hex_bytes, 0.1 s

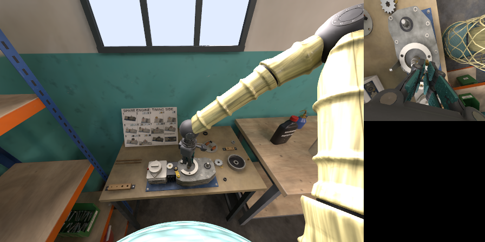R 33 574 387, 0 100 1, -45 1 -90, 9. Camera 1574, 0 61 79, 100 0 0

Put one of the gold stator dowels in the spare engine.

80281D8BA800800800FF4
